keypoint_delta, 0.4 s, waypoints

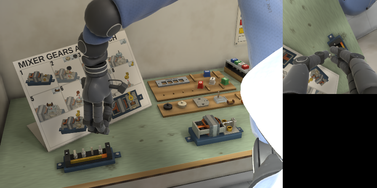R -141 559 795, -2 100 2, -38 1 -93, 2, tips 0 -13 177, 15 9 177, -15 13 179. Base. Camera 662, -2 50 87, 100 5 0

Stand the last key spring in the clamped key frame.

R470514473498500491510500497t500503499i500501500m500495498 B500500500
